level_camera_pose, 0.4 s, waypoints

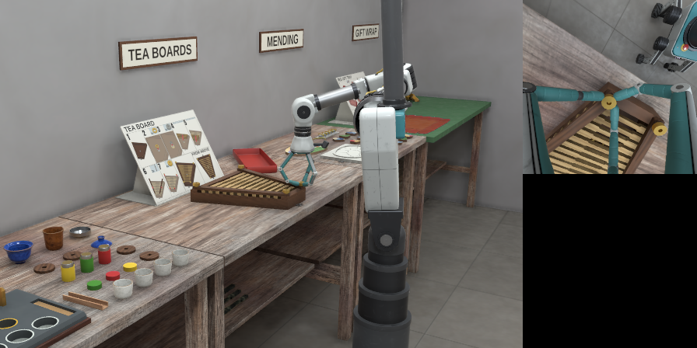R 148 651 2178, 1 100 0, -48 1 -87, 20, tips 0 -17 166, 13 6 166, -9 15 166. Base. Camera 687, 0 26 97, 100 -1 0
R537663795501600500452501413020t500500500i500500500m500500500 B500500500

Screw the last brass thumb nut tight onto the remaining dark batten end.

R537663795501600500453500412030t500493501i506505500m491501501
